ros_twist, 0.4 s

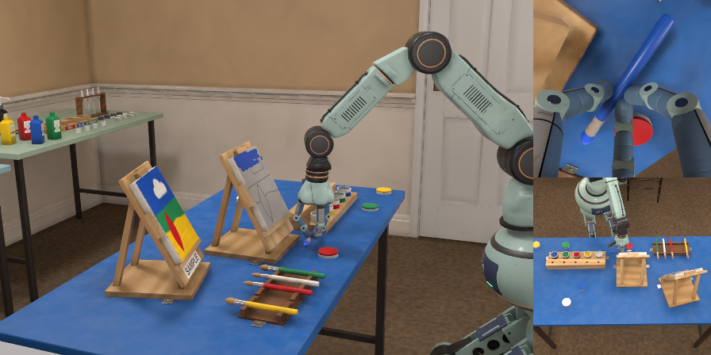R 500 39 37, 4 -1 -100, -99 15 -4, 8, tips 0 -18 147, 9 6 145, -5 5 146. Base. Camera 427 1634 608, 12 -96 -25, -99 -12 -1

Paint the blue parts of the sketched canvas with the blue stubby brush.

twist: {linear: {x: -0.014, y: 0.004, z: 0.070}, angular: {x: 0.00, y: 0.00, z: 0.00}}
gripper: {position: 0.000}
thumb: {thumb_x: 0.000, thumb_y: 0.000, thumb_z: 0.000}
index: {index_x: 0.000, index_y: 0.000, index_z: 0.000}
middle: {middle_x: 0.000, middle_y: 0.000, middle_z: 0.000}
cmd_vel: {linear: {x: 0.000, y: 0.000}, angular: {z: 0.000}}
